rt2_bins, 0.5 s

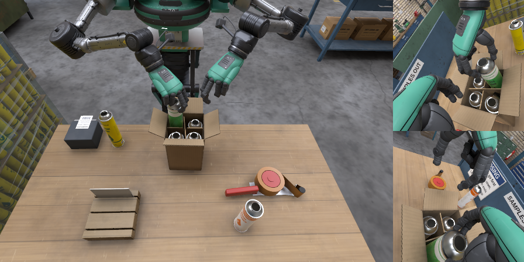R 453 24 310, -2 1 -100, 66 75 -1, 47, tips 15 15 124, 24 77 126, 7 77 125, -10 43 56, -22 42 51. L 455 157 357, 0 -1 -100, -66 75 0, 57, tips 15 -11 125, 24 -83 126, 6 -83 125, -10 -40 66, -22 -39 60. Base. Camera 946 72 784, -62 4 -78, 2 100 3

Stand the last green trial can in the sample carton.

0 128 128 90 128 128 128 170 127 126 128 128 129 128 128 128 128 128 128 128 128 128 128 128 128 128 128 128 128 103 128 128 128 128 128 128 128 128 128 128 128 128 128 128 128 128 128 128
